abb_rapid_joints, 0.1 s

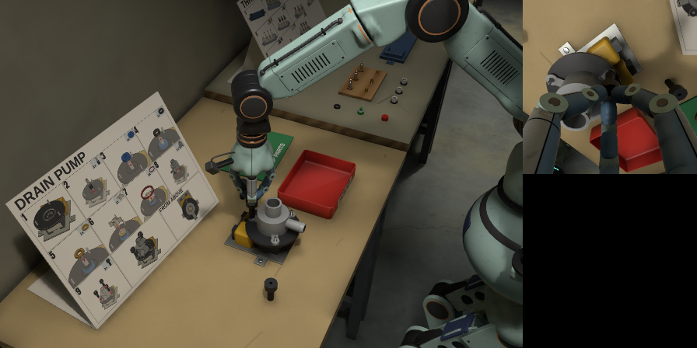R joints -37 37 82 -6 55 96, 451 343 125, 1 -1 -100, 56 -83 1, 7, tips 0 -12 146, 9 5 145, -10 5 145. Torso joints 273. Base. Camera -73 1094 976, 42 -63 -65, -83 -56 1
MoveAbsJ [-36.8,37.0,81.6,-6.4,55.2,95.8], vmax, fine, tool0;
g_MoveTo 6.7;
Set_thumb [0.0,-12.3,146.5];
Set_index [9.3,5.0,145.3];
Set_middle [-10.1,4.7,145.4];
Set_torso [272.5];
Set_base [0.0,0.0,0.0];

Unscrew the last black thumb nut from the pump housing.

MoveAbsJ [-36.7,37.8,81.9,-6.4,53.8,65.3], vmax, fine, tool0;
g_MoveTo 0.0;
Set_thumb [0.0,-6.3,143.5];
Set_index [4.3,2.0,142.3];
Set_middle [-4.1,2.7,142.4];
Set_base [-0.1,0.0,0.0];
